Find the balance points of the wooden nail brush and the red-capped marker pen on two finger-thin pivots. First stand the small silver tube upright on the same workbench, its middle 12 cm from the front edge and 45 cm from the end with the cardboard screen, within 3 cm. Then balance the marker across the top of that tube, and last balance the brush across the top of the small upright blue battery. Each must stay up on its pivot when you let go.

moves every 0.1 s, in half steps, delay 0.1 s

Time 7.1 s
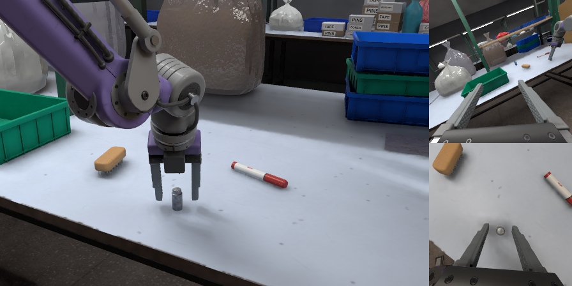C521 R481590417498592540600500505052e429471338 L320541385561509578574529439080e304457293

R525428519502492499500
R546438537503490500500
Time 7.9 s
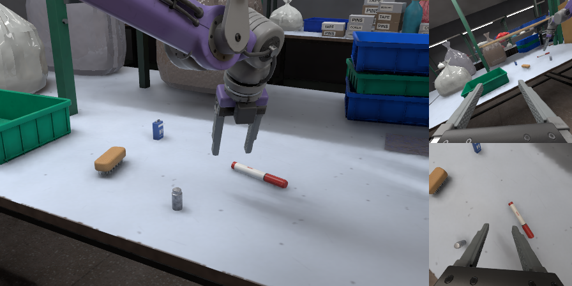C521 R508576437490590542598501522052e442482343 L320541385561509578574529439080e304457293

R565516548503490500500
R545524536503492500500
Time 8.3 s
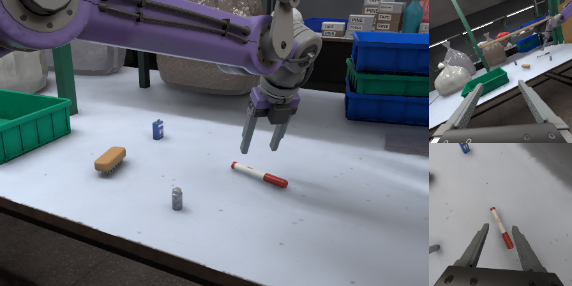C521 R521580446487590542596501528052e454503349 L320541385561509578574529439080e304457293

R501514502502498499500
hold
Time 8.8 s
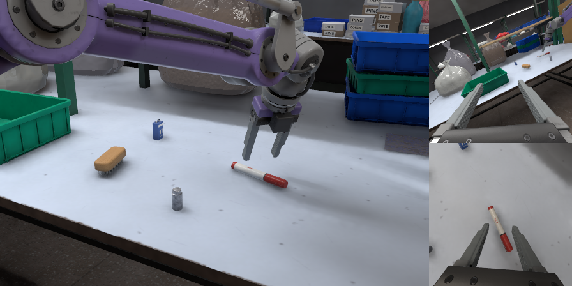C521 R521583446487589543596500529052e455506350 L320541385561509578574529439080e304457293

R503536500
R503542500
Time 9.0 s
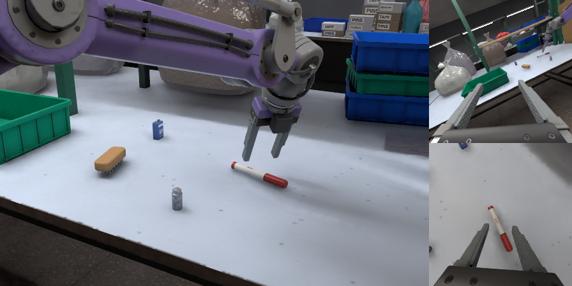C521 R521584446487589543596500529052e455507350 L320541385561509578574529439080e304457293

R500538500
R500530500
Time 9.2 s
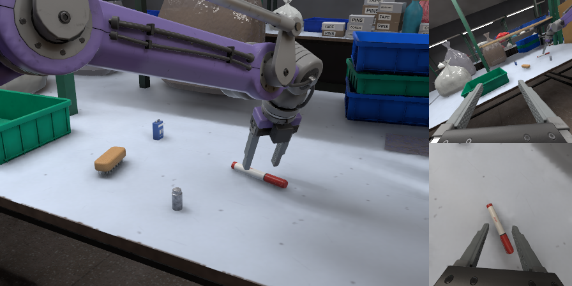C521 R522589446487589543596500529052e456509351 L320541385561509578574529439080e304457293

R500520500
R500510500
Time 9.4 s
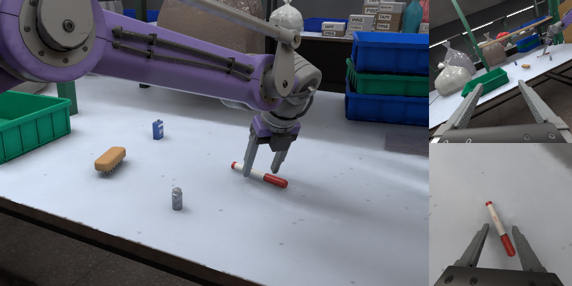C521 R521593446487589543596500529052e456511351 L320541385561509578574529439080e304457293

hold
hold
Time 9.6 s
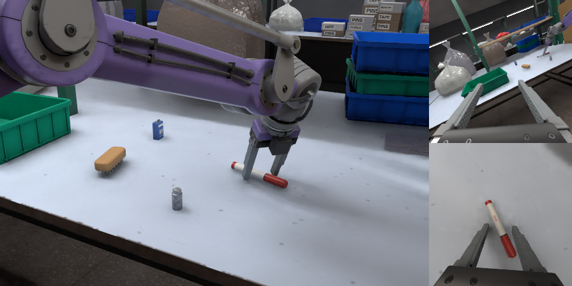C521 R521594446487589543596500529052e456511351 L320541385561509578574529439080e304457293

R500500500500498500461
hold
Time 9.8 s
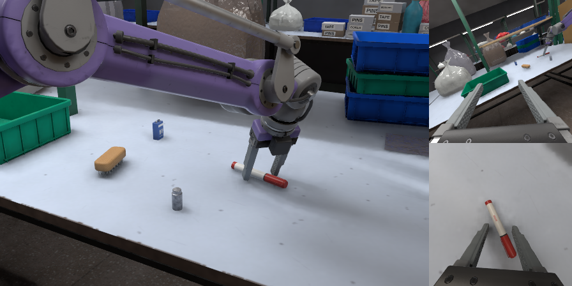C521 R521594446487589543596500529052e456511351 L320541385561509578574529439080e304457293

hold
hold
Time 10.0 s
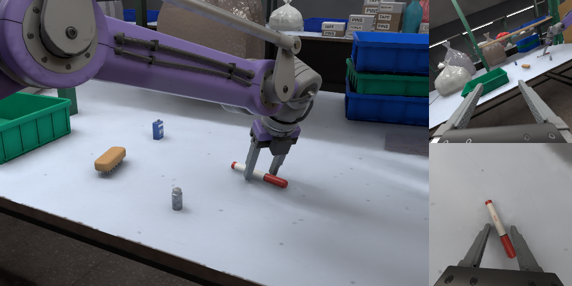C521 R521594446487589543595500530038e457512351 L320541385561509578574529439080e304457293

hold
R500500500500502500493
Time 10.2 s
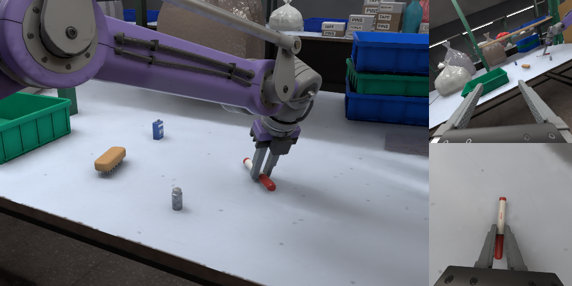C521 R521594446487589543595500530016e457512351 L320541385561509578574529439080e304457293

hold
R500500500500500500500
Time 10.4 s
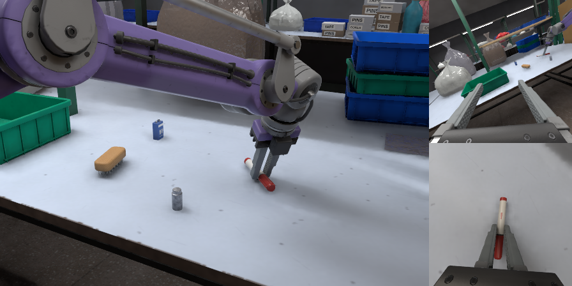C521 R521594446487589543596500529016e457512351 L320541385561509578574529439080e304457293

R500496500
R500478500
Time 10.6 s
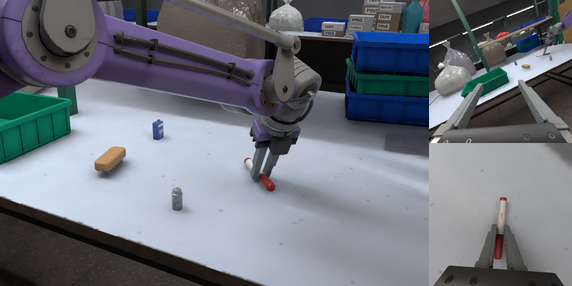C521 R521594446487589543596500529016e457511351 L320541385561509578574529439080e304457293

R495458496500498500500
R482442483500488500500
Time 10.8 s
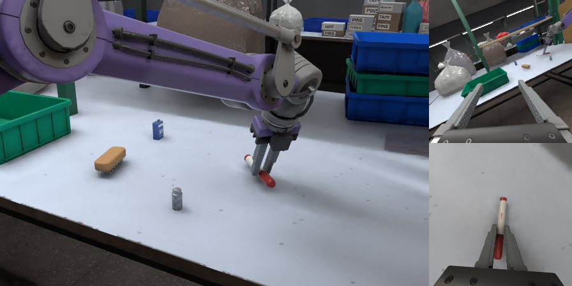C521 R521591446487589543595500530016e456510351 L320541385561509578574529439080e304457293

R467438470500478500500
R449458456500472500500
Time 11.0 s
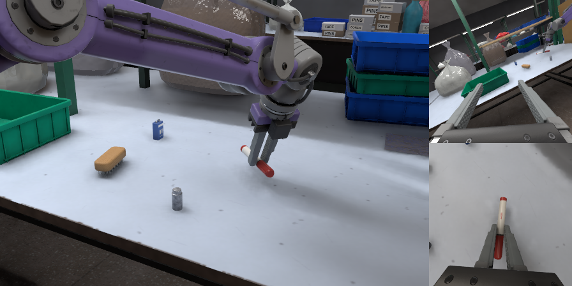C521 R519584444484590542594500535016e455506350 L320541385561509578574529439080e304457293

R434482444500468500500
R432492438498464501500
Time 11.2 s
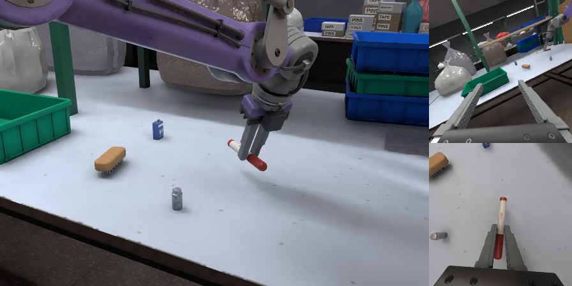C521 R512580439480589540589499546016e452497348 L320541385561509578574529439080e304457293

R432496438498464501500
R439498444500468503500
